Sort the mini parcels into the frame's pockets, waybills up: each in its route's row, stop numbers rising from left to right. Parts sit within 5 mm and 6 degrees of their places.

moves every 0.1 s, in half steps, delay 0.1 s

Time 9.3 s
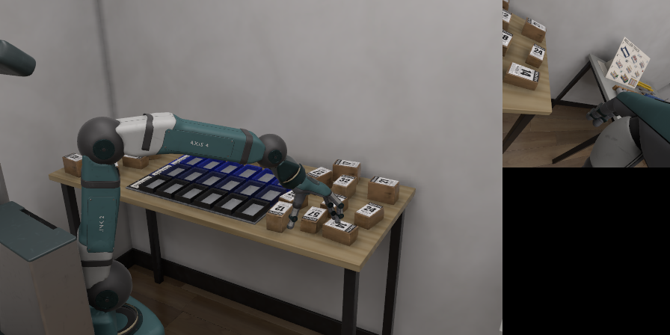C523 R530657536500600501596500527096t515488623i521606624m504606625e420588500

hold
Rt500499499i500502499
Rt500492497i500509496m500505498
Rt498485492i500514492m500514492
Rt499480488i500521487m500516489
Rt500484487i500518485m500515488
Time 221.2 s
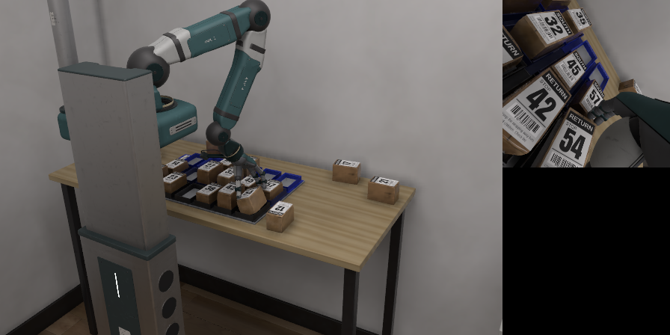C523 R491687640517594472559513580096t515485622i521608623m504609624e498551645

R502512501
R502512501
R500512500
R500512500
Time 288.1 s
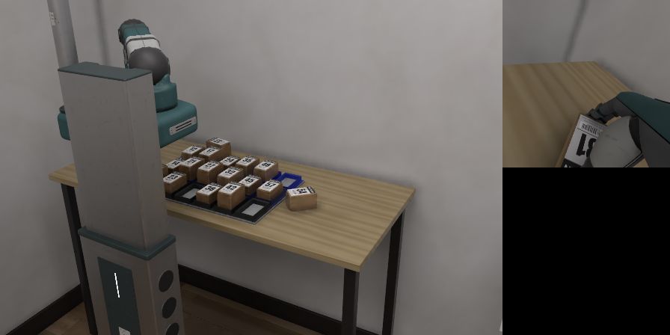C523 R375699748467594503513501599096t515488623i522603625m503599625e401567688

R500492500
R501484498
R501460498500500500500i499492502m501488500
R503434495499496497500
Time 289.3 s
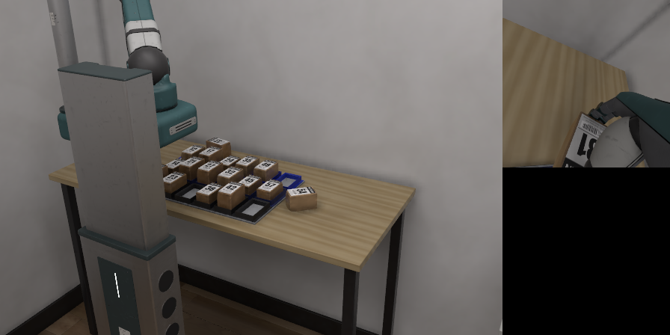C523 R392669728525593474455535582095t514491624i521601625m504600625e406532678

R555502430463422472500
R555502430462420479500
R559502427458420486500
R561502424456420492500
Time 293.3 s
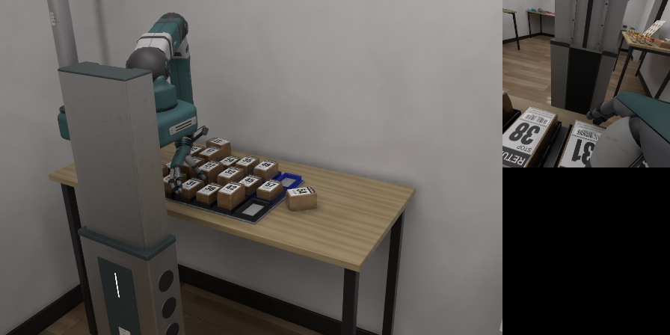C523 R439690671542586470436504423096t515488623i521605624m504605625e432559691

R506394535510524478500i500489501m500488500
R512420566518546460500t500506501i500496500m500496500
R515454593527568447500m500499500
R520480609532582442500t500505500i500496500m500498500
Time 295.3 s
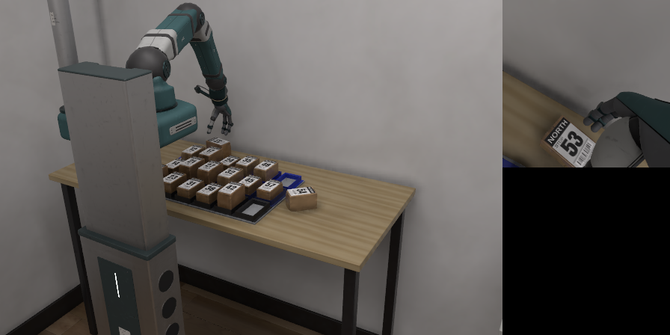C523 R458681764465593491562531572078t515500625i521593626m504594625e446559688

hold
hold
hold
hold
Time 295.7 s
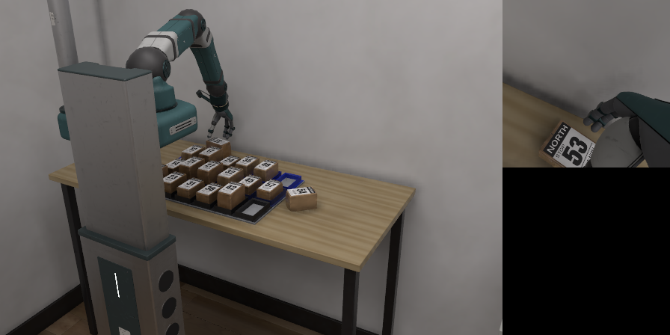C523 R458684765464593494564529571078t515500625i521593626m504594625e446561688

R501506498
R500510500
R500512500
R500510500
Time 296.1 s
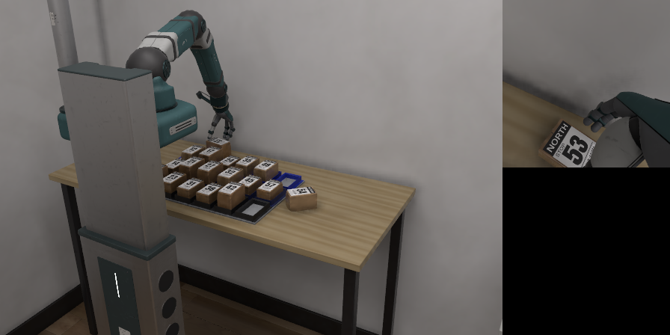C523 R458685765464593494564529571078t515500625i521593626m504594625e446562689

R501512498
R501512498
R501512498
R500510500
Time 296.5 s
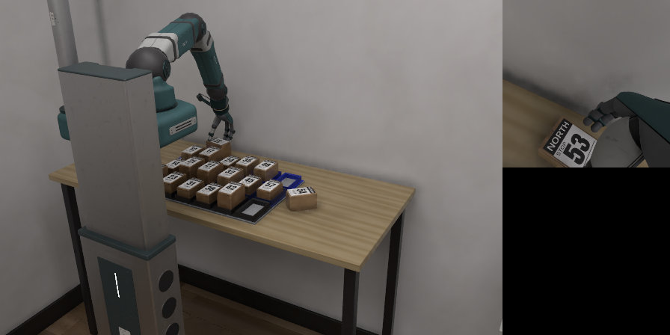C523 R458688764464593493564529571078t515500625i521593626m504594625e446564689

R500510500
R500512500t500503500i500496500m501495500
R500512500
R500512500m500495500
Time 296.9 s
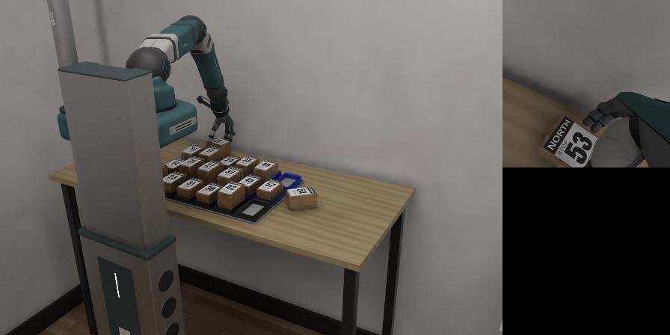C523 R458690765464593493564529571073t515502625i521590626m504590625e447566689

R500512500t500502500i500496500m500495500
R500512500t500502500m500495500
R500510500i500496500m500495500
R500510500t500502500i500496500m500495500
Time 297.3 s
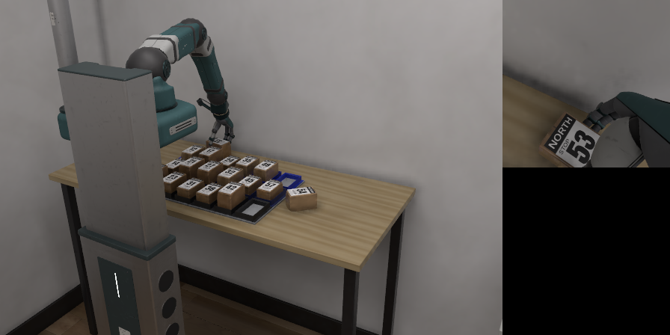C523 R458692765464593493564529571066t515504625i521586626m504584625e447569689

R501512498t500502500i500496500m500495500
R501512498t500502500i500496500m500501500
Rt500502500i500496500
R500502500t500503500i500496500
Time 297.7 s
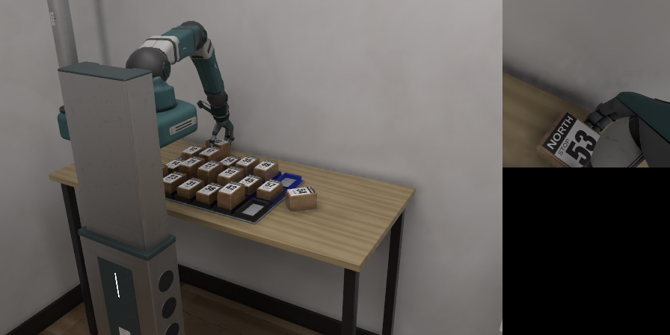C523 R458694764464593493564529571061t515506625i521581626m504583625e447570690

Ri500495500
Rt500503500i500495500
Rt500502500i500498500m500498500
Rt500508500i500495499m500496500
R500496500t500515499i500491498m500495499
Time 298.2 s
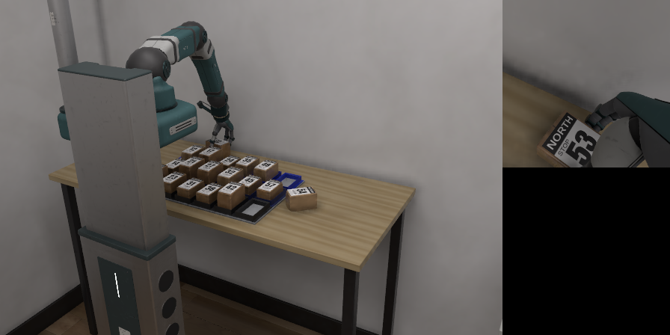C523 R458694764464593494564529571057t515508625i521579626m504582625e447570690

R501472498i500490498m500496499
R506442494500504500500t501515498i500487498m500494499
R522414478499512502500t502514498i500486498m500493499
R539404455497520505500t502515498
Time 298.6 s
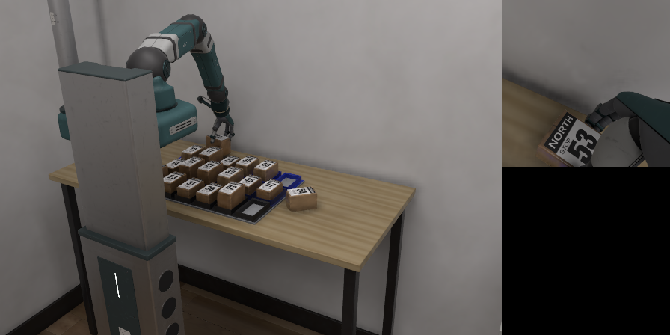C523 R460685763463593495566530569052t515511624i521578625m504579625e448560688

R561418431496530507500
R576444412497540510500
R587470400496546511500
R589486396493548512500
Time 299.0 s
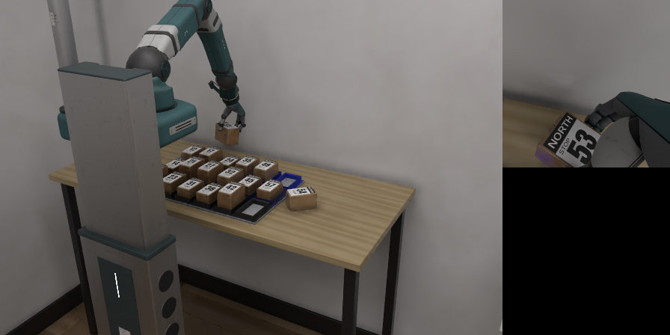C523 R474672747457590504579535550052t515511624i521577625m504579625e455543680

R592496396493548512500
R592500396496550511500
R593502394497552510500
R591500393499552511500
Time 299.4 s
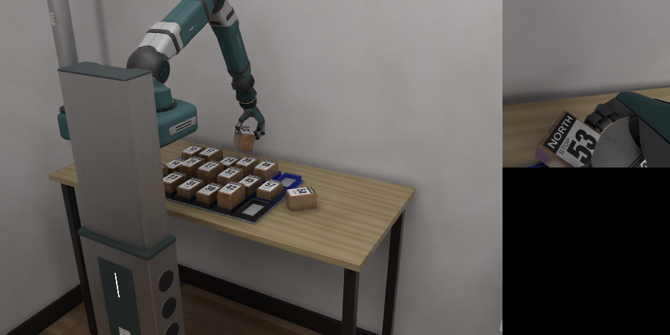C523 R492671726454587518588543518052t515511624i521577625m504579625e467538671

R592502391497554510500
R592502391499554511500
R591506393499554511500
R590514395499554511500
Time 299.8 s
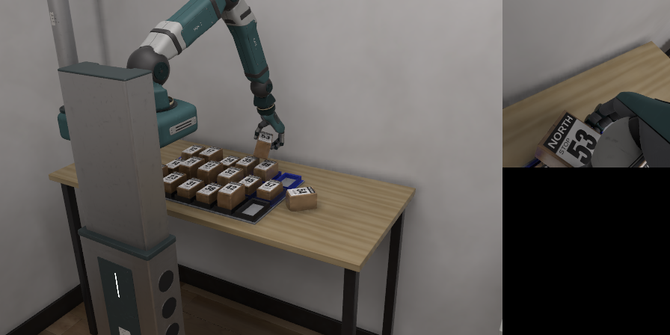C523 R510671706458584534585550484052t515511624i521577625m504579625e478535660

R587530397499552511500
R577546406500548509500
R555558434500534504500
R530558462501518503500
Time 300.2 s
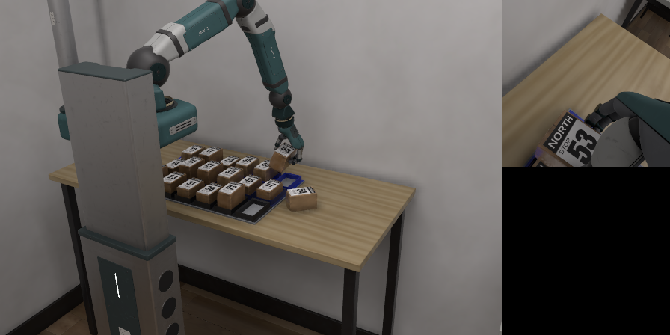C523 R525680689466582546573554458052t515511624i521577625m504579625e489542652

R513538484
R506514494500502500500
hold
hold
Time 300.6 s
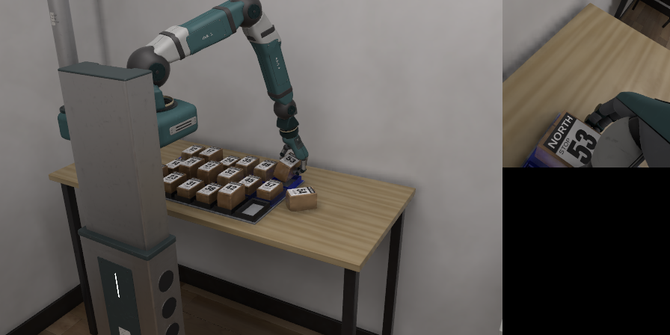C523 R527684687467582547571554456052t515511624i521577625m504579625e491546652

R506500494
R509504491497498501500
R508514493
R504524497
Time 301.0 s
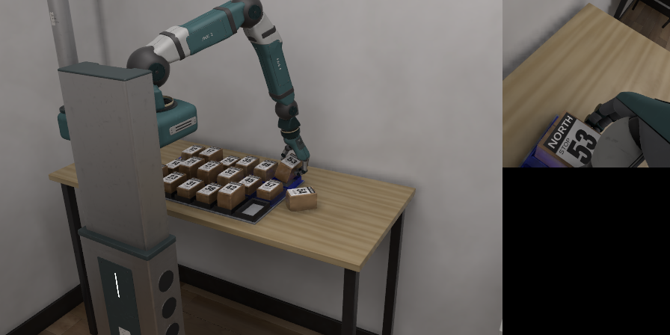C523 R528686685466582546571554456052t515511624i521577625m504579625e492547651

R500530500
R500530500t501512499i499490499m500497500
R500518500t500504500i500497500m500499500
R500504500t500499500i500501500m500501500
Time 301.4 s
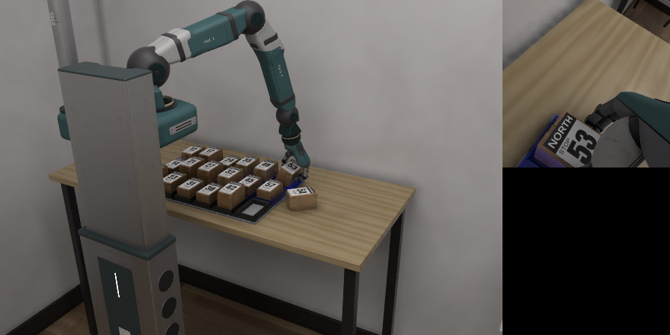C523 R528691686466582546571554456053t515510624i521577625m504578625e494552652

R497498501t500498500i500504500m500504500
R495496502t500496500i500506500m500506500
R491494504500498500500t500489500i500515500m500512500
R489494508t500491500i500512500
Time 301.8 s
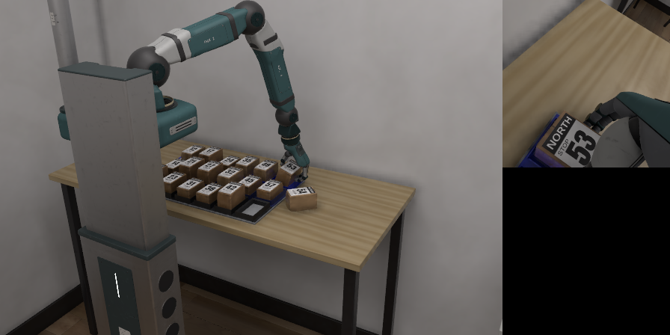C523 R527690686466582546571555456066t515504624i521585626m504586625e493551652

R488494509500496500500t500495500
R488494509t500501500
Rm500501500
Rt500502500
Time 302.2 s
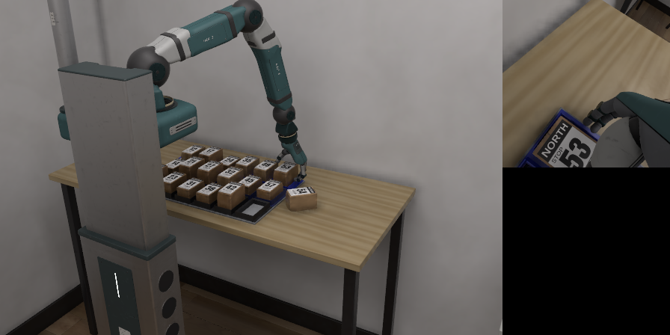C523 R525689688465582545572555458077t515500624i521592625m504592625e492550653

hold
hold
R505476496502496497500
R515450485503492490500t500494500i500506500m500506500
R536432463506478476500t500485498i500516497m500517499
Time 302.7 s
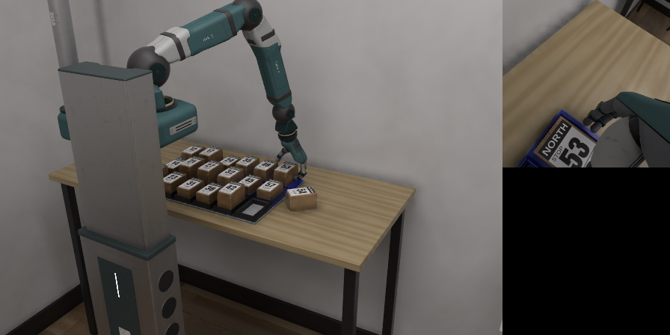C523 R526685686466582545575553460079t515500624i521594626m504594625e491546652

R556430444506466460500t500485497
R568438435502460451500
R568452435495460447500i500503499m500503499
R556466444492468452500
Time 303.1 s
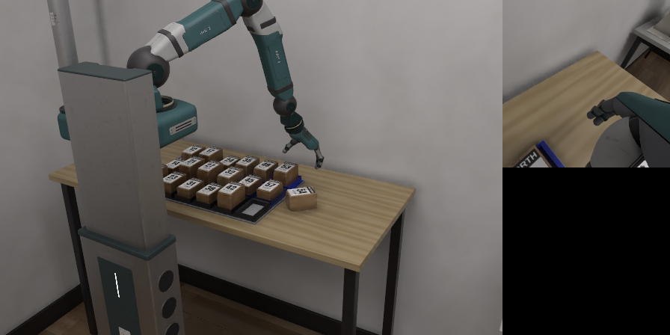C523 R539672674483590540595526484096t515485622i521608623m504609624e493536641

R541478459493478464500
R522490478495488481500
R507498492
R501500498
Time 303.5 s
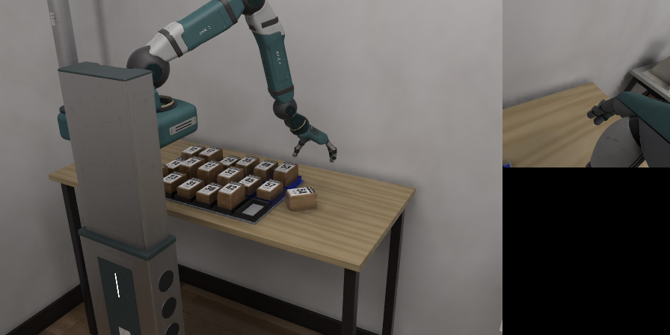C523 R545669668494594535599509494096t515485621i521609622m504609624e494535637

hold
B499500501
B492500510
B479500526
R498498499 B464498548
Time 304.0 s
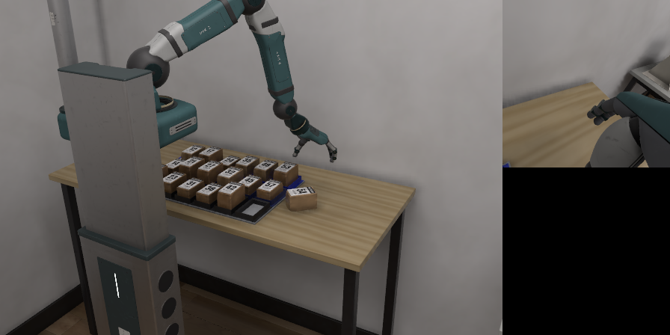C523 R544670668493594535599509494096t515485621i521609622m504609624e491535635

R495496497501500498500 B453497568
B446495576
R498500499 B445495576
B448495571
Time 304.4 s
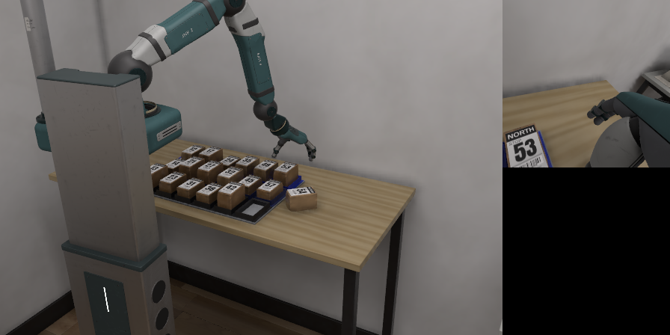C523 R520669671488593533599509511096t515485621i521609622m504609624e472536630

B455496559
B467497544
B483498523
R504502505
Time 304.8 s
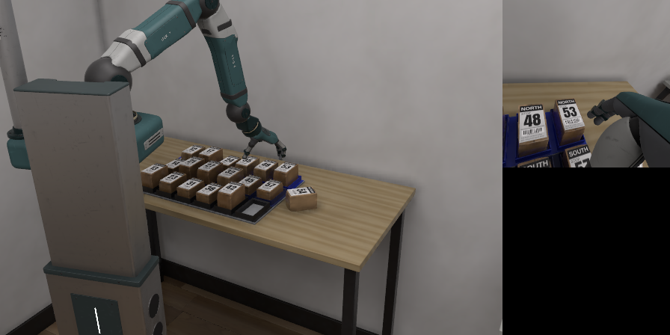C523 R499669671483593532596508526096t515485621i521609622m504609624e460535625

R504504505
hold
R499498497
hold
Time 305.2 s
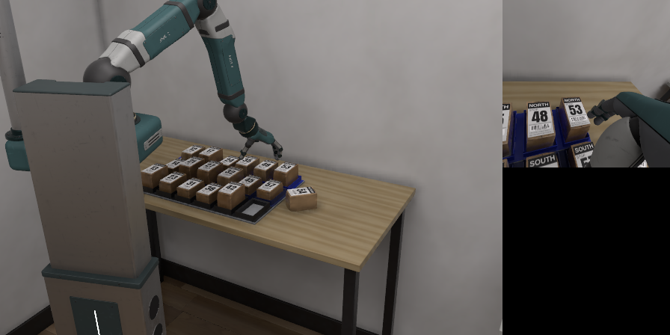C523 R499670671483593531596509526096t515485621i521609622m504609624e460536625

hold
hold
hold
R518502487498502499500t500498499i500503499m500503499 B500500500
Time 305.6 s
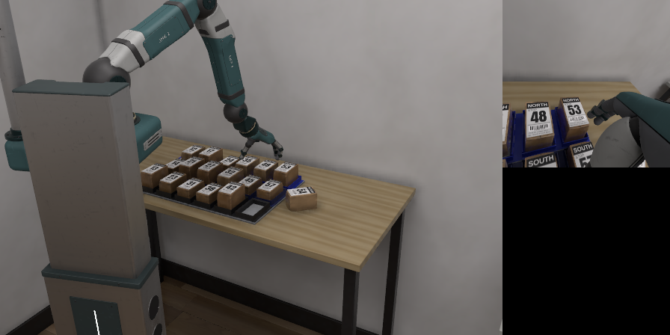C523 R499669671483593531596509526096t515485621i521609622m504609624e460535625

R541508472495502497500t500496497i500505497m500505497
R566514454492502493500
R584518444490504492500
R591524439490504492500t500499500
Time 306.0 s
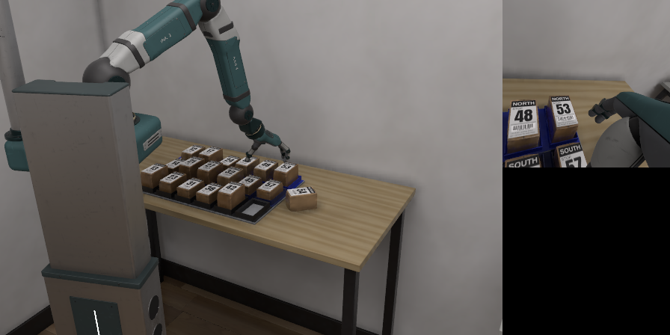C523 R509671664487595528597507524096t515481619i521613620m504614621e466538620

R592530437490504494500
R587544438490502494500
R576554446491502495500
R552558460493502496500
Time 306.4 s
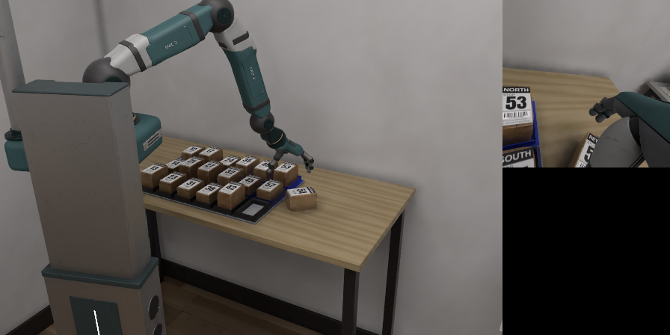C523 R527679652491597521598505521096t515480619i521614619m504614621e475548614

R529550477
R510530490499500497500
hold
R501502498
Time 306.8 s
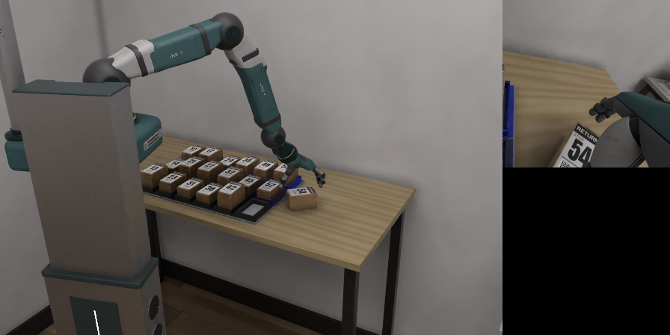C523 R532688649492598519598504521096t515480619i521614619m504614621e478555613

hold
hold
R500502500
R500506500
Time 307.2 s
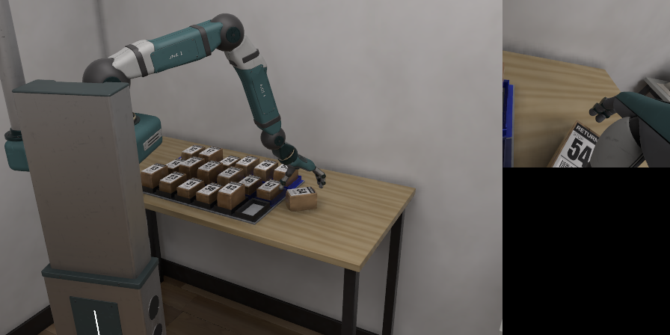C523 R533688648493598519598503521096t515480619i521614619m504614621e478555613

R500510500
R500512500t500505503i500496503m500495503
R500510500t500506503
R500510500t500506503i500494503m500495503
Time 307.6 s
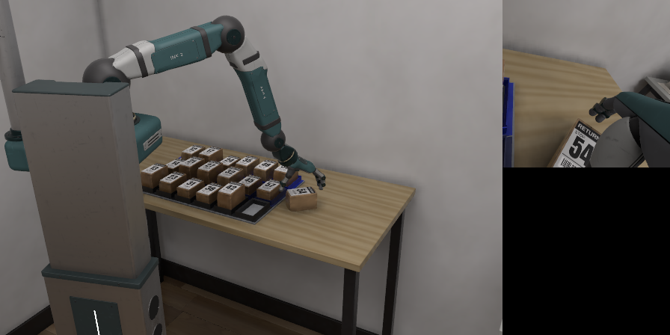C523 R533690648493598519598503521096t515482621i521612621m504612622e479557613

R500510500t500505502i500492503m500495502
R500512500t500505502m500495502
R500512500m500495501
R500510500t500503501m500495500
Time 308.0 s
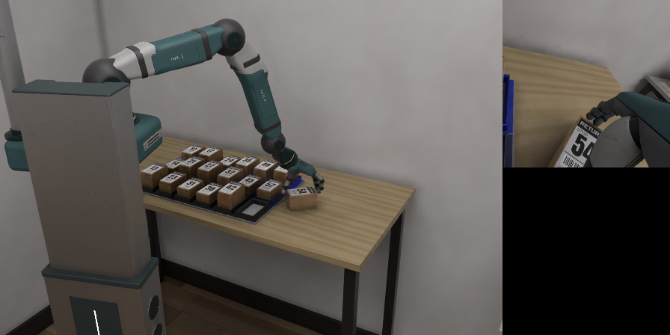C523 R533692648492598519598503521096t515489623i521604624m504605625e479559613

R500510500t500503501i500492501m500495500
R500510500t500506501m500495500
Rt500501500i500498500m500495500
Rt500503501i500497501m500499500
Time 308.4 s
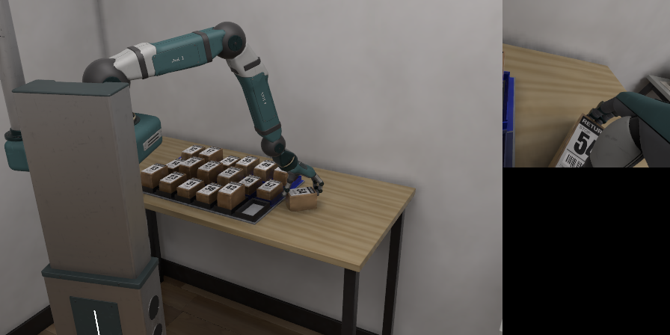C523 R533694649493598519598503521094t515490624i521600625m504600625e479561613

R498504499t500509503i500493502m500498501
Rt500516504i499489502m500496501
Rt500519504i499488502m500495501
hold
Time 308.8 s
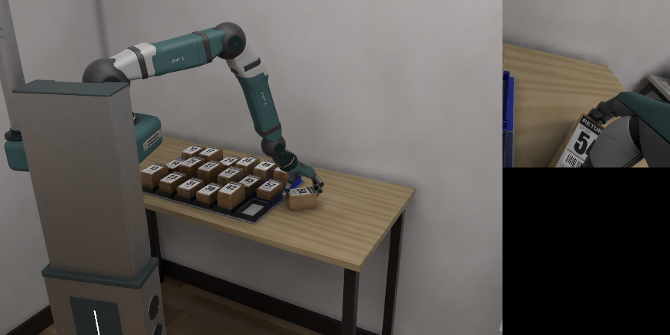C523 R533694649493598519598503521094t515490624i521599625m504600626e479561613

R498506499498496499500
R499510502489482496500i500487502m500494500
R498514503476466494500
R494514506471454491500
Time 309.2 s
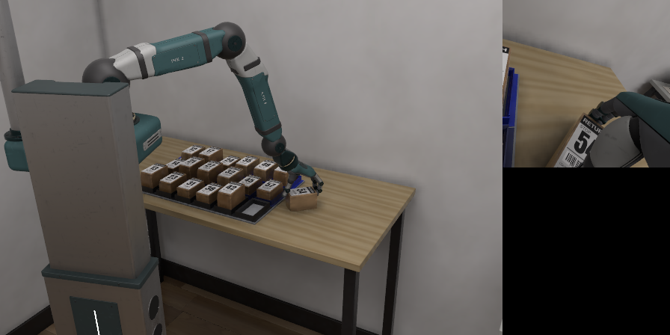C523 R533694648493599511595503532094t519490624i521600625m504599625e479561614

R492514507468448487500t494517503m500496500
R490514506469446483500
R489514503469446481500
R489514503471446477500
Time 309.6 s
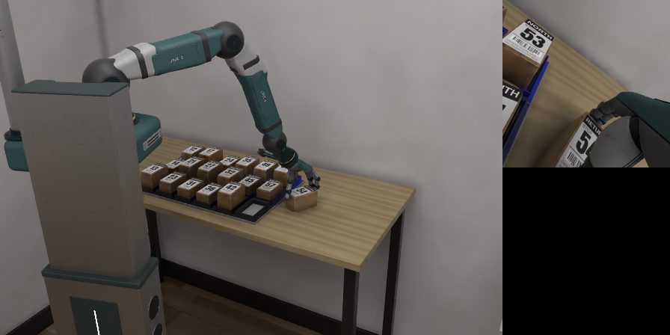C523 R532694649505599489578503562093t516491624i520600625m504599625e478561616

R487514502472448476500
R487514502474450472500
R488514500479456472500
R491510500485472482500
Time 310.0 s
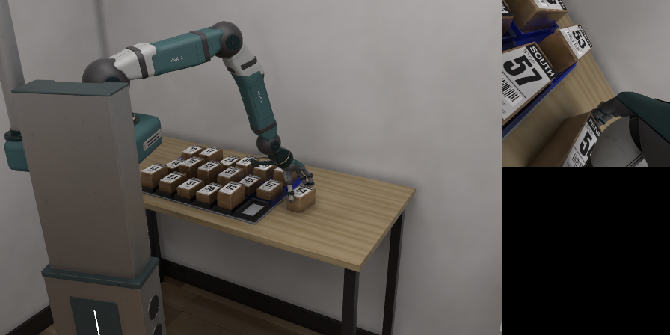C523 R532694649529593479554502584094t513491624i520600625m504599625e477561618

R494506499492488493500
R497500498
R497490498
R495466497t501517503i502487502
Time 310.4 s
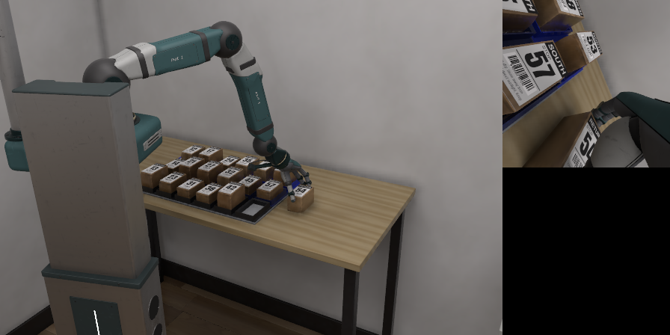C523 R531694649533592478550503587093t513491624i521600625m504599625e477560618

R489438496
R460418489501500503500
R425418483502502505500
R394442476503502506500t502517503i499487502
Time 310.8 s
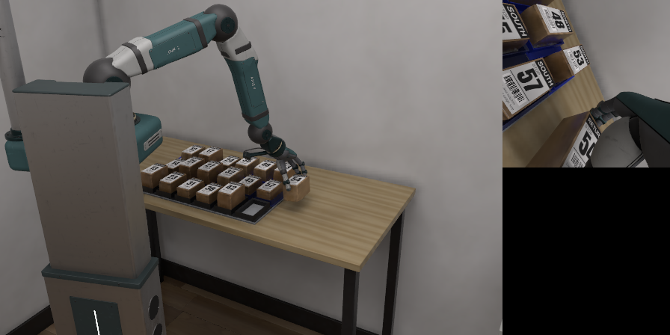C523 R523679647532592478550503587093t513491624i522599625m504599625e472544617

R377472471505502507500
R371502469504500509500
R376522472504500509500
R410542480503498506500
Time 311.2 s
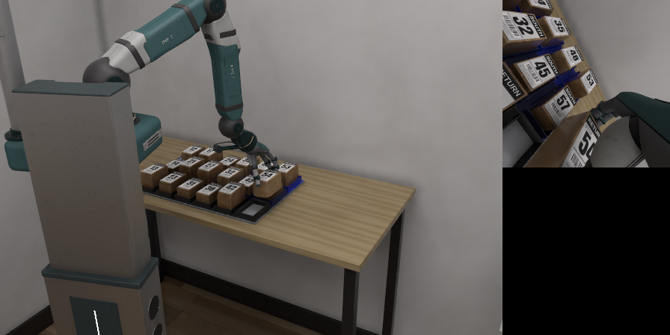C523 R498677641527595482550503587093t514491624i522599625m504599625e466538619

R447550489
R478536495501500503500
hold
hold
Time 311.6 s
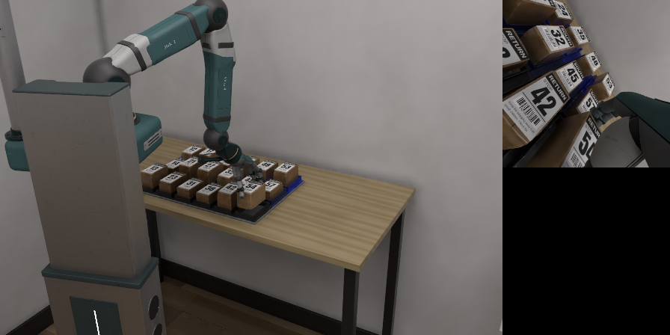C523 R491685639525595483549503587093t515491624i522599625m504599625e468544623

hold
R502506501t502517503m499496500
R505514498500502500500
R505522498
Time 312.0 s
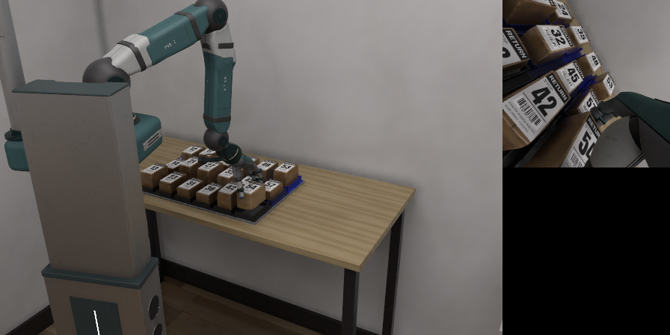C523 R491686639525595483550503587093t515491624i522599625m504599625e468545623

R503526499
R500528500
R498526499t500512503i499490502m500497500
Rt500504501i500497501m500499500
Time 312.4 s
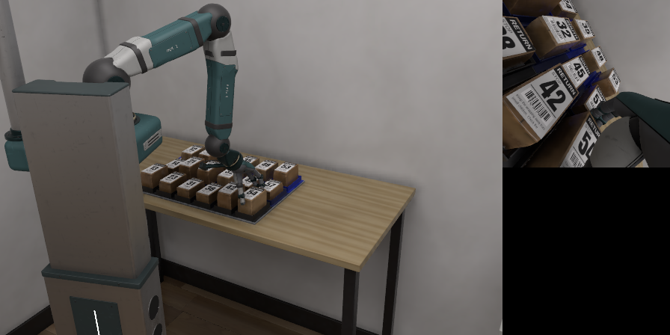C523 R491691639525595482550503586093t516491624i521599625m504599625e470551624

Rt500499500i500501500m500501500
Rt500498499i500503500m500503500
R500498500t500497499i500504500m500505500
Rt500496499i500506499m500507500
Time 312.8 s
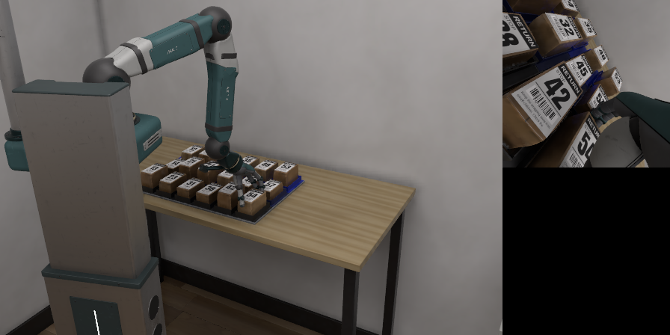C523 R491692639525595483550503587096t516488623i521604625m504602625e470552624

Rt500497499
Rt500501500
Ri500501500
R500494500
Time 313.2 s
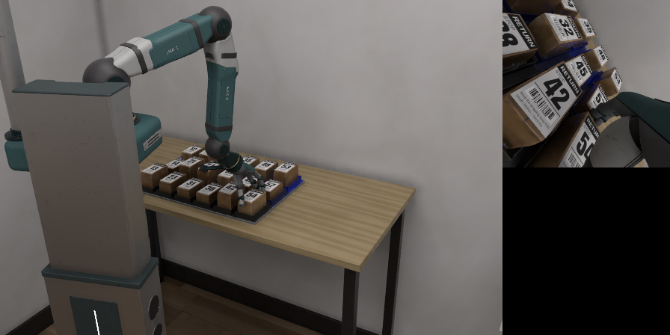C523 R491692639525595482550503587096t516486622i522607624m504607625e470551624

R498472499i499500500
R493444496t500499500i500503498m500505498
R482412488501502503500t499489495i500510494m500510494
R471390477500504504500i500511493
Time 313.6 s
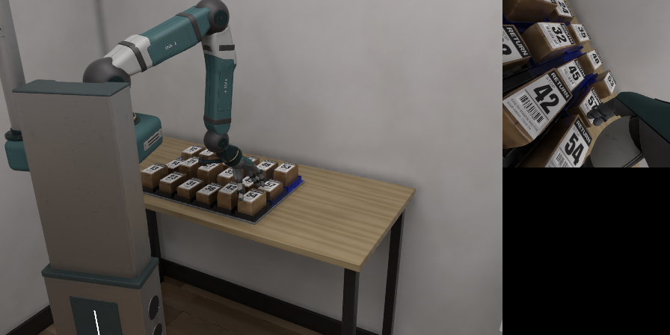C523 R490681638524595483550503586096t515484621i521609623m504612623e467541621

R460382469502506505500i500510494
R456388464502508505500t500497498i500506496
R460410469501506507500i500504497
R471436475500504504500i500504497
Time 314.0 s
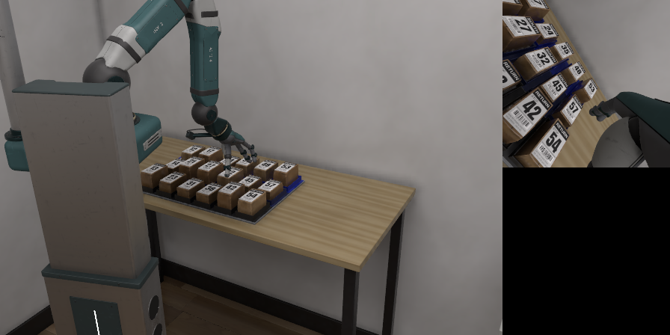C523 R481659632520596483554504584096t515476618i521615620m504617619e455518612

R484466487t500501500
R496488495t500501500
hold
hold
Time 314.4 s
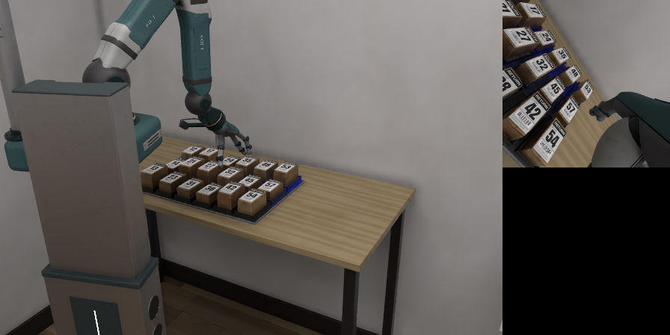C523 R479654630519597483555504584096t515477617i521615620m504617619e451514609

hold
hold
hold
hold
